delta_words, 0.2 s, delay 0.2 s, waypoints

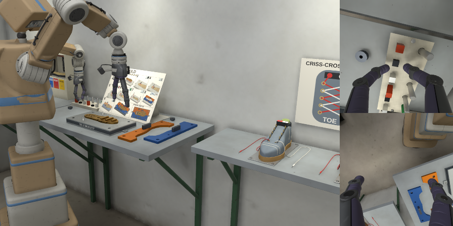R -197 338 1363, 0 100 0, -47 0 88, 126, tips 0 -74 146, 0 74 147. L -580 537 2216, 0 100 0, 39 0 92, 27, tips 0 22 146, 0 -21 147. Base. Camera 593, 0 28 96, 100 0 0

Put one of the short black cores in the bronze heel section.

R near 1 tipaway 0 L right 1 away 1 tipaway 1 close 1t500500500i500500500 B500500500
